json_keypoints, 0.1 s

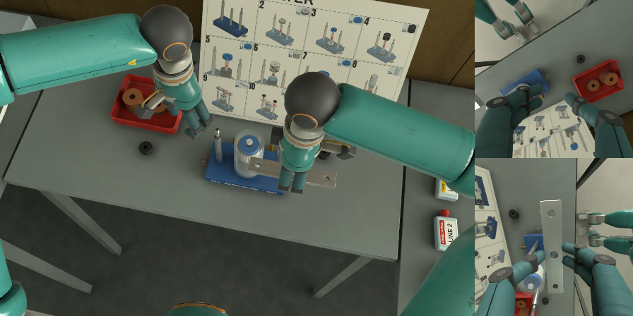R 431 -123 170, 0 -1 -100, -100 8 0, 24, tips 0 -21 145, 12 20 147, -12 20 147. L 501 82 186, 0 1 -100, 59 80 1, 33, tips 0 25 145, 12 -25 146, -12 -25 146. Base. Camera 116 -65 905, 40 5 -91, 13 -99 0
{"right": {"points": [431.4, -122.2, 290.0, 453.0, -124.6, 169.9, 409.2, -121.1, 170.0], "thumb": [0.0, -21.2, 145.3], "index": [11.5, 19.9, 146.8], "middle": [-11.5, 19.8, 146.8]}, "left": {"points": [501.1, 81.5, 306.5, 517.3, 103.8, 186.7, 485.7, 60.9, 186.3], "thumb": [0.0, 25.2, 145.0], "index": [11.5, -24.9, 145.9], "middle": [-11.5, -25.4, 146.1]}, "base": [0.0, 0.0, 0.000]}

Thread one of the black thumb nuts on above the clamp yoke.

{"right": {"points": [453.7, -78.0, 310.0, 468.3, -79.8, 190.0, 439.1, -77.4, 190.0], "thumb": [0.0, -15.0, 142.8], "index": [11.5, 14.5, 145.4], "middle": [-11.5, 14.4, 145.4]}, "left": {"points": [503.5, 118.0, 263.5, 519.1, 143.1, 143.7, 488.5, 94.8, 143.2], "thumb": [0.0, 27.7, 145.8], "index": [11.5, -26.7, 146.4], "middle": [-11.5, -27.2, 146.6]}}
